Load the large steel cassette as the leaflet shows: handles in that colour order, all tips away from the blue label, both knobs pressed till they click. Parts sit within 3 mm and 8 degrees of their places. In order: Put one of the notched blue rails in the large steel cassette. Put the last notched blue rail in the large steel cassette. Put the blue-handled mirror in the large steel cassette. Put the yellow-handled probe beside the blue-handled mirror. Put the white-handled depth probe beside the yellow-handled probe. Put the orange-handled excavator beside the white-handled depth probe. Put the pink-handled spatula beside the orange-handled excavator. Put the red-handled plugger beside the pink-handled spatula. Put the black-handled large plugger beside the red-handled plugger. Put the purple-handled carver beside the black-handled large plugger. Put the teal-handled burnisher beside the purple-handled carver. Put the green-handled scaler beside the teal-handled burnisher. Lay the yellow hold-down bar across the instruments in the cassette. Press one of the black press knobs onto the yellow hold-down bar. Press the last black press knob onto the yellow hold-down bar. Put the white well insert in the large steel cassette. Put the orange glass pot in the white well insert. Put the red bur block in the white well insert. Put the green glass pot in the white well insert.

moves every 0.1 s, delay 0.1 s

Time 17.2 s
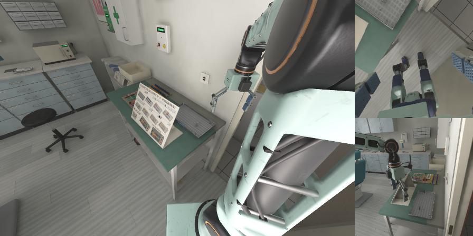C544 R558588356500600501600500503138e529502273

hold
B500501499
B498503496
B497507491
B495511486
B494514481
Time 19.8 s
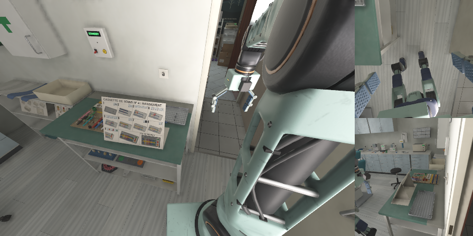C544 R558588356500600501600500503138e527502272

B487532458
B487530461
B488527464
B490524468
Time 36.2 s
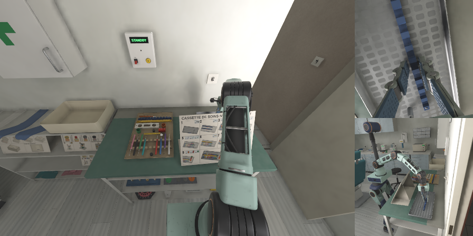C544 R580663423499599514497486599023e550557339

hold
R500493500
R498485500
R492476500
R483472500
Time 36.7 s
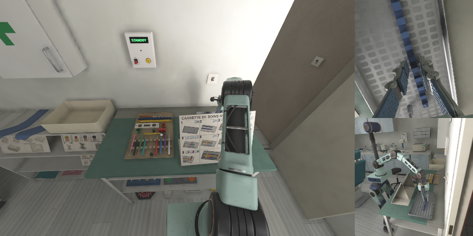C544 R579658423499599514497486599023e548553338

R467473500
R452480500499500500500
R444487501
R442493500498500500500e465491498
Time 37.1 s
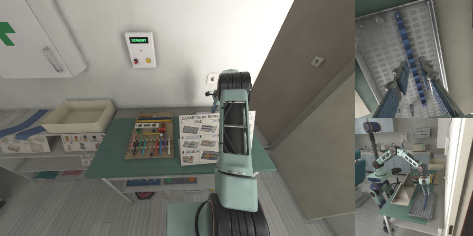C544 R563648424499599514497486599023e538545335

R442497500e465495499
R440499500499500500500e468497498
R440499500499500500500
R441499500499500500500
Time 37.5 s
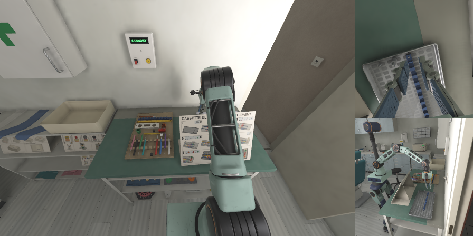C544 R537647424499599513497487599023e524544334

R441500501499500500500
R441501501499500500500
R441501501499500500500
R441500500
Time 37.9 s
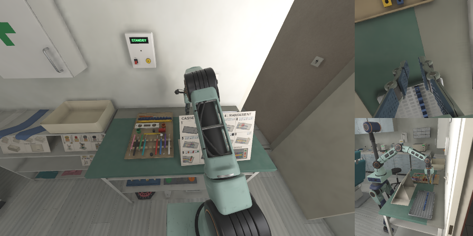C544 R515647424499599511497489599023e515545334

R441501500499500500500
R442501501
R446503501
R450504500
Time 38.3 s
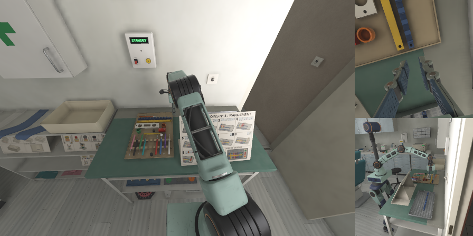C544 R486647424500600510497490599023e501554334

R459507500
R468509501
R481511501
R491511501
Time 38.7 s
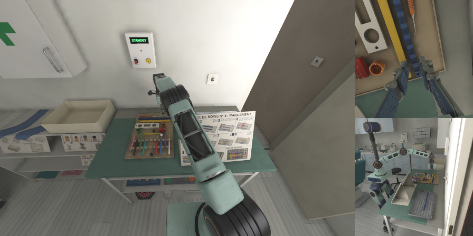C544 R470651424500600510497490599023e495562335

R497508500
hold
hold
hold
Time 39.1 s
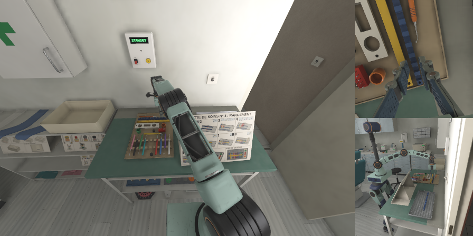C544 R468653424499600510497490599023e495563336

R501504501
R501509501499500500500e497509501
R500514501
R500516500
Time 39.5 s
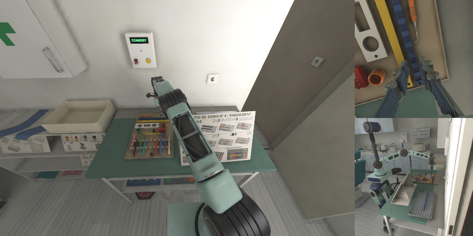C544 R468655425499600509497491600023e494565336

R500513500
R500509500
R500504501
hold
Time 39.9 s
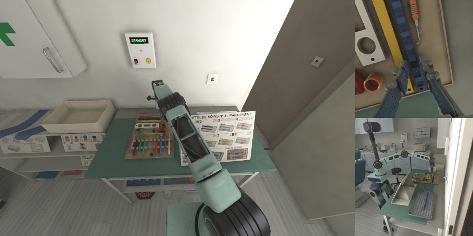C544 R468661424499600509497491600023e494569337

R500500500
R500500500500500500484
hold
R500500500
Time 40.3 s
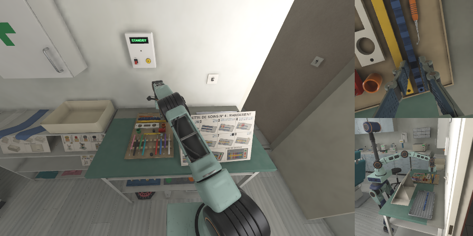C544 R468661425499600509497491600022e494569337

hold
hold
hold
R500493500
R502484499
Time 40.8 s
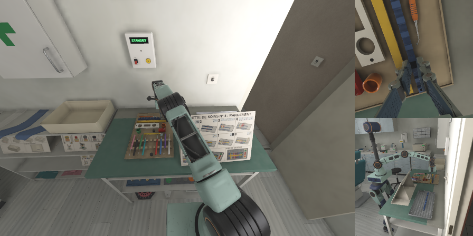C544 R469661424499600509497491600013e494568337

R509475498
R520472496
R536475494
R550481492499500500500
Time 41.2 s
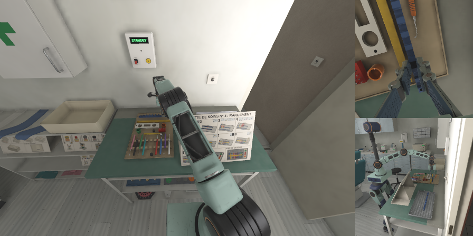C544 R475650423499600509497491600013e498556334

R557489491498500500500
R559494491498500500500
R559497490498500500500
R561498490
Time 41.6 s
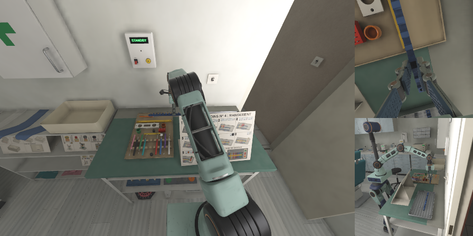C544 R499646420499600508497492600013e509544332

R560499491498500499500e523489498
R560500490e523491499
R559500490498500500500e525493500
R560500490498500500500
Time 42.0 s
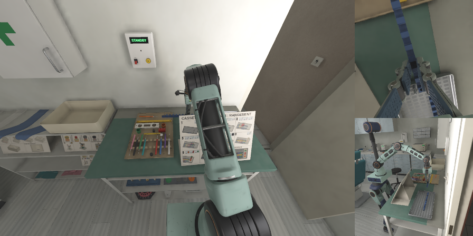C544 R525646415499600505497495600013e521540331

R559500491
R560500491498500499500
R560500490
R559500490499501500500
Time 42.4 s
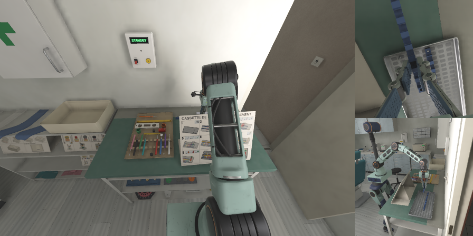C544 R551646411500600503496497600013e533539331

R559501490499501500500
R558503491
R554506492499500499500e525512504
R549509492499500499500e523513504
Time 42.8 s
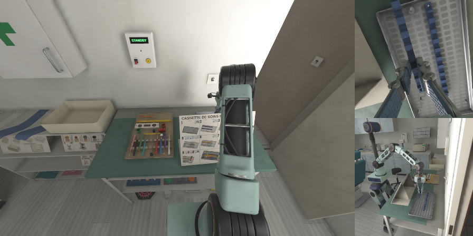C544 R577647407499600502497498600013e546542332

R538514494e520514505
R528517496
R515518498
R505515500
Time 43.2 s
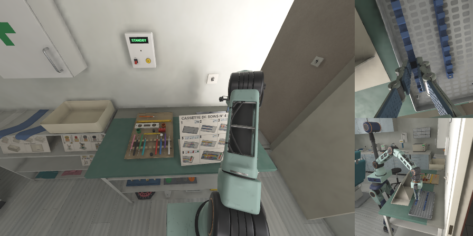C544 R592653404500600501497499600013e553548334

R500509500
hold
hold
hold
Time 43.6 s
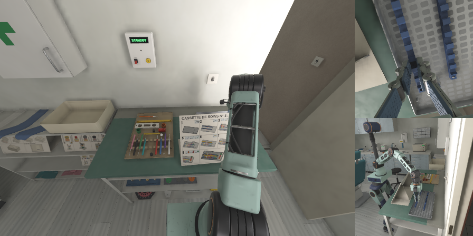C544 R592656404500600501497499600013e553548334

hold
R500500500503500501500
R500500500506499501500
R500499499507499501500
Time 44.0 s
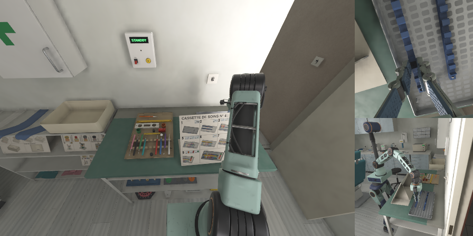C544 R592657404500600505497495600013e553546332

R500499498507500501500
hold
hold
R500499501500500500500
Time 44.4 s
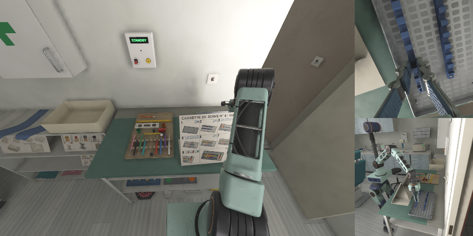C544 R592656404499599512497488599013e554542330

hold
R500500500
R500502500
R500505500499500500500
R500506500
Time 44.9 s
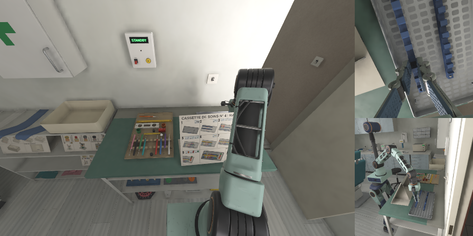C544 R592657404499599511497489599013e554543330

R500506500499500499500
R500506500
R500506500500500500500
R500505500
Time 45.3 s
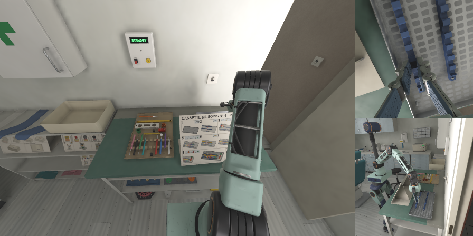C544 R592660404500599510497490599013e554545331

R500505500
R500504500
R500502500
hold
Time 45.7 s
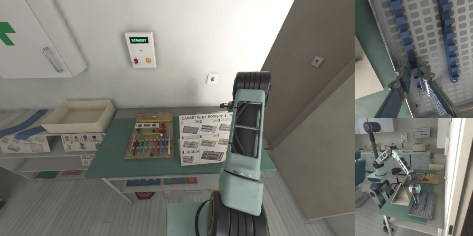C544 R592661404500599510497490599013e555545332

hold
R500502500500500500510
R500502500500500500509
hold
hold
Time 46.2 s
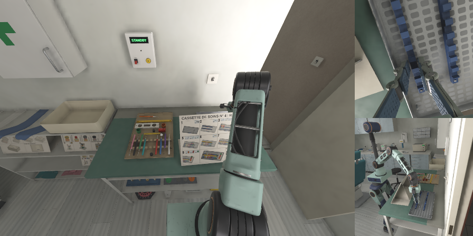C544 R592662404500599510497490599023e555545332

hold
hold
R500492500
R498484500
R488476500500502500500
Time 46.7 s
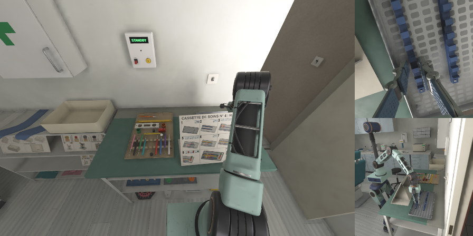C544 R592660404500599510497490599023e554544331

R475475501499505500500
R459478502499512501500e469483496
R447485502499519502493
R441490502498524502500
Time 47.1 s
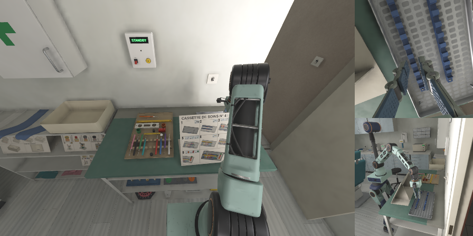C544 R579650404500600510510490599023e542536329

R439494502498528502500
R440497502498530502500
R440499502497532503500
R441499502497533503500e460505500
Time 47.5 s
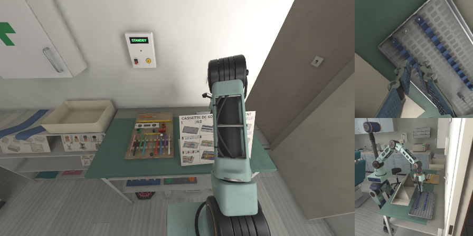C544 R553648405500600508550493586016e526534328

R443499502497533502500
R442499502498533502500
R441499501498533501500
R441500498498531501500
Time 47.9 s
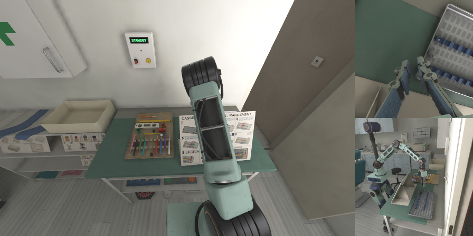C544 R528647406500600504585498552016e509537326

R440499495498529501500
R440499488498527501500e464505487
R442500481499522501500e465500482
R447501472499514500500
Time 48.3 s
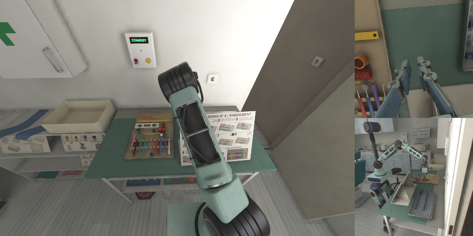C544 R502647403500600501599500513016e494539321

R453501464499507500500
R461502456
R467502450
R473503449
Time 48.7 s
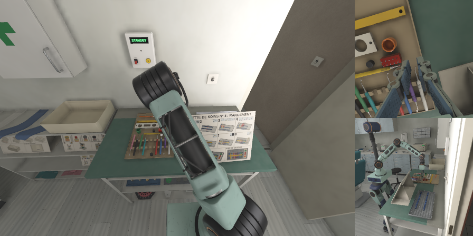C544 R483648386500600501600500504016e486531308

R477505452e491484468
R482508460e491490475
R485511469
R491513482
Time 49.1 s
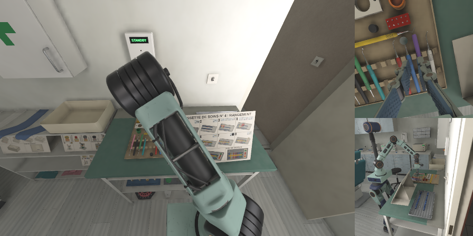C544 R473650367500600501600500504016e482526297

R496513491
R499508498
R500503500
hold
